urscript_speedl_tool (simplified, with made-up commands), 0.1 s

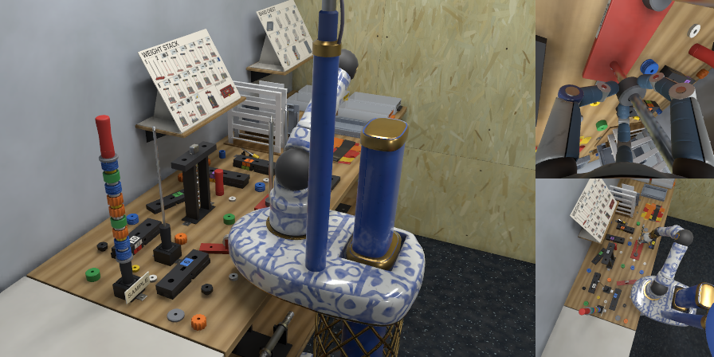R 76 864 1703, -42 88 21, -79 -47 38, 33, tips 0 -18 143, 26 12 146, -24 12 146. Base. Camera 955, 0 46 89, 100 0 0

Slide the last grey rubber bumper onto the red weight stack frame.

speedl(in_tool([0.001, -0.063, 0.119, 0.00, 0.00, 0.00]), a=5)
rq_move(222)
set_thumb([0.000, 0.000, 0.000])
set_index([0.000, 0.000, 0.000])
set_middle([0.000, 0.000, 0.000])
set_base([0.000, 0.000, 0.00])
